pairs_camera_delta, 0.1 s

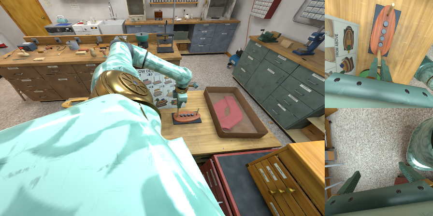R 105 799 294, -25 87 42, -25 -48 84, 110. L 104 -16 681, 0 67 75, 9 74 -66, 9. Base. Head 69 48. Camera 1484, 0 -66 -75

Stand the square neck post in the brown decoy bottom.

R: position x=+0 y=+0 z=+0 | L: position x=+0 y=+5 z=+4 grip=-9
